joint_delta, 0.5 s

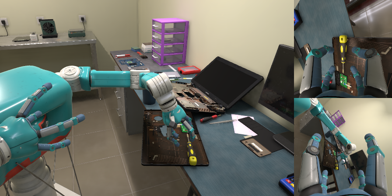R joints 63 41 -2 117 111 -64 64, 419 -86 305, -1 100 -7, 98 2 20, 126, tips 0 -73 123, 72 0 123, 0 72 123, -72 0 123. L joints 87 51 -49 88 -117 95 -63, 642 233 94, 44 7 -89, -31 -92 -23, 62, tips 0 38 123, 37 0 123, 0 -37 123, -37 0 123. Torso joints 202. Camera 782 -343 564, -39 79 -47, 89 45 0

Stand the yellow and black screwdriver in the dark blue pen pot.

R500500500500500500499500 L518468481448493509488501t500500500i500500501m500500501r500500501
